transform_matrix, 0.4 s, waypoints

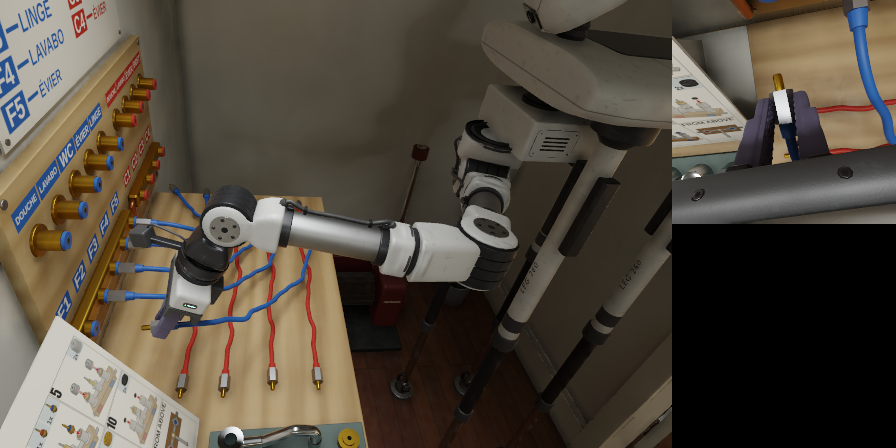R 867 301 169, 46 3 -89, 5 -100 -1, 18. Camera 737 754 709, -19 -78 -60, -98 15 12
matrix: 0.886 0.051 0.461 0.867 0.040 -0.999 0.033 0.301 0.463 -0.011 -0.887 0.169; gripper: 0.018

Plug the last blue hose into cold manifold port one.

matrix: 0.886 -0.019 0.463 0.911 -0.022 -1.000 0.001 0.299 0.463 -0.011 -0.887 0.165; gripper: 0.000
